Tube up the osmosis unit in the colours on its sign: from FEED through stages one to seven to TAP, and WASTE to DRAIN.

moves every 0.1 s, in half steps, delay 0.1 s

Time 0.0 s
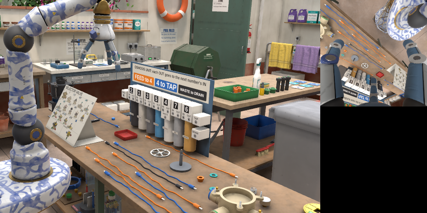C515 R448546572500600500424500565142t500418647i571541647m429541647e381523550

hold
B502503499
B506510496
B512519493
B518528489
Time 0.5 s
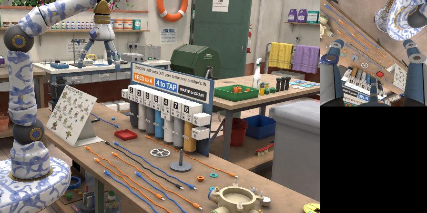C515 R447546576500600500424500565142t500418647i571541647m429541647e380523554

B523537486
B528545483
B532550481
B534554479
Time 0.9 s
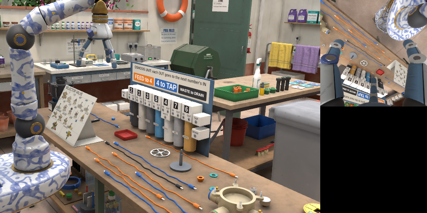C515 R442546593500600500427500569142t500418647i571541647m429541647e374523574

B536556478
B536557478
B536556479
B534554480
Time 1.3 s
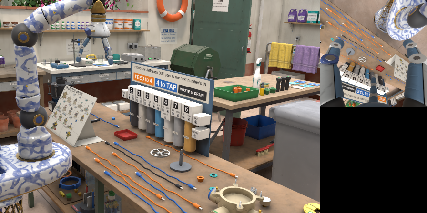C515 R437546616500600500432500573142t500418647i571541647m429541647e368523601

B531549481
B527543483
B523536486
B518528490
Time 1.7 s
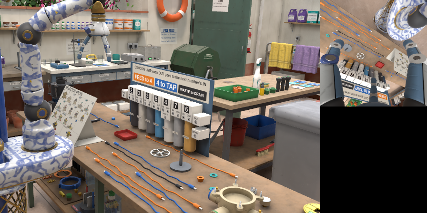C515 R434546634500600500436500577142t500418647i571541647m429541647e364523622

B511518493
B505508497
hold
hold
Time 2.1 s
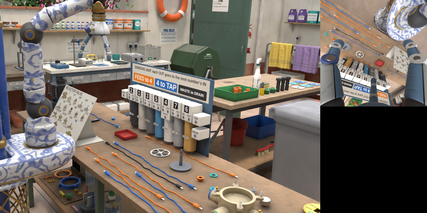C515 R434546638500600500437500578142t500418647i571541647m429541647e364523628

hold
hold
R508506497496500498500t500504500i496498500m504498500
R517516493492500495500t500510500i492495500m508495500
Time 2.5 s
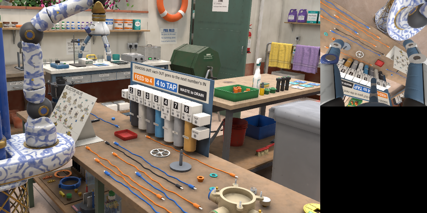C515 R434546638500600499437501578142t500419647i570540647m430540647e364523628

R525526492491502491500t500512500i490494500m510494500
R533534490489502489500t500510500i491495500m509495500
R541544487483502487500t500507500i491495500m509495500
R547554485479504484500t500505500i491495500m509495500
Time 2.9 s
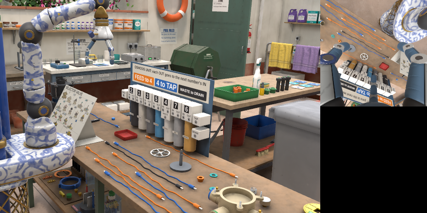C515 R441553635507599490438512578117t500433647i557533647m443533647e363523628

R553562482477504482500t500505500i491495500m509495500
R556566480477502480500t500506500i491495500m509495500
R560570480475502480500t500507500i491495500m509495500
R560570480475504480500t500508500i490494500m510494500
